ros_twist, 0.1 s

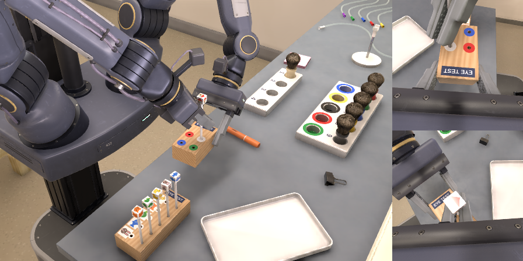R 421 -6 184, 32 56 -76, 87 -50 -1, 4. L 397 16 121, 6 -75 -66, -100 -9 1, 60. Camera 786 -548 695, -45 63 -63, 81 59 0

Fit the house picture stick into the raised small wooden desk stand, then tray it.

right_twist: {linear: {x: 0.003, y: -0.006, z: -0.026}, angular: {x: 0.00, y: 0.00, z: 0.00}}
right_gripper: {position: 0.000}
left_twist: {linear: {x: 0.000, y: 0.000, z: 0.000}, angular: {x: 0.00, y: 0.00, z: 0.00}}
left_gripper: {position: 0.050}
